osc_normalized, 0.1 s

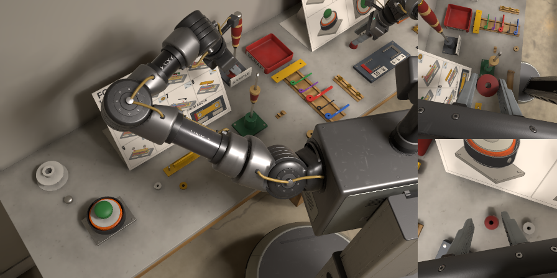R 744 -283 57, 25 44 -87, 87 -50 -1, 49. L 449 289 356, 19 -45 -87, -93 -37 0, 35. Camera -362 518 1359, 50 -10 -86, -19 -98 0

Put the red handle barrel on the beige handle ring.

[0.000, 0.000, 0.000, 0.000, 0.000, 0.000, 0.11, 0.000, -0.062, -0.026, 0.000, 0.000, 0.000, 0.54]
